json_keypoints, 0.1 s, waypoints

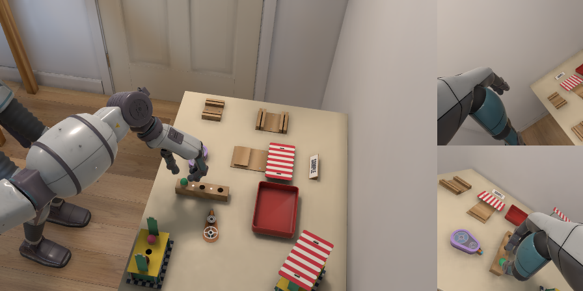R 675 -155 888, 0 0 -100, 100 7 0, 24, tips 21 36 153, 30 80 154, 6 80 154. L 706 332 1264, 0 0 -100, -100 0 0, 119, tips 22 14 152, 30 -130 154, 6 -130 154. Base. Camera 940 -886 1885, -15 64 -76, 97 25 2
{"right": {"points": [675.2, -154.6, 1008.3, 652.8, -156.0, 888.4, 696.8, -153.0, 888.2], "thumb": [21.2, 35.6, 152.9], "index": [29.6, 80.0, 154.3], "middle": [5.8, 80.2, 154.1]}, "left": {"points": [705.6, 331.8, 1383.8, 636.1, 331.8, 1263.8, 775.1, 331.8, 1263.8], "thumb": [21.5, 13.7, 151.9], "index": [29.9, -129.6, 153.6], "middle": [5.8, -130.1, 154.5]}, "base": [0.0, 0.0, 0.000]}

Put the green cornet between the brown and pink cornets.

{"right": {"points": [674.9, -154.5, 978.3, 653.5, -156.3, 858.3, 696.1, -152.7, 858.3], "thumb": [21.2, 36.5, 152.8], "middle": [5.8, 80.0, 155.0]}, "left": {"points": [705.0, 332.5, 1383.6, 635.5, 332.4, 1263.6, 774.5, 332.5, 1263.6]}, "base": [0.0, 0.5, 0.000]}
